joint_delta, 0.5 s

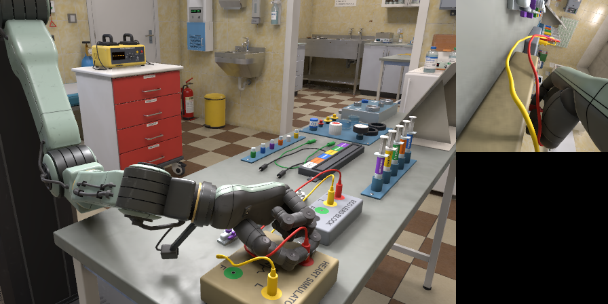R joints 5 27 81 61 -60 -127, 823 100 53, 91 13 -40, -8 99 15, 0, tips 18 45 126, 24 69 130, 8 54 76, -14 52 67. Torso joints 498. Base. Camera 1053 -318 375, -66 68 -33, 72 70 1

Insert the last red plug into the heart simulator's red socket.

R499499516488491514500t508524487i506475483m500499500r500500500 B500500500
